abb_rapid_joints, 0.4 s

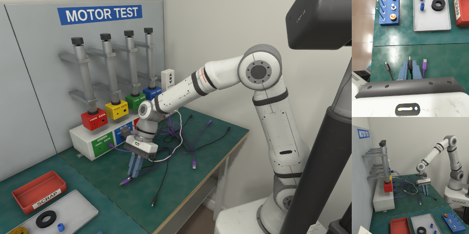R joints -50 19 108 39 53 -100, 303 462 82, -31 40 -86, 80 60 -1, 11. Torso joints 329. Base. Camera -269 484 616, 83 -26 -49, -30 -95 0
MoveAbsJ [-49.9,19.0,107.6,38.6,53.1,-100.3], vmax, fine, tool0;
g_MoveTo 10.7;
Set_torso [328.6];
Set_base [0.0,0.0,0.0];

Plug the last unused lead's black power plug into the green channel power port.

MoveAbsJ [-49.8,20.3,105.8,37.9,38.2,-74.1], vmax, fine, tool0;
g_MoveTo 0.0;
Set_base [0.2,0.0,0.0];
